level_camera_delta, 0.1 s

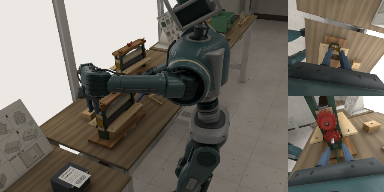R -108 909 1479, -47 35 -81, -86 0 51, 37. L -277 770 1178, 0 100 0, -86 0 50, 25. Base. Camera 986, -3 51 86, 100 5 0

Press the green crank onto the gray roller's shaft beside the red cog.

R497505492500500500500 B500500500
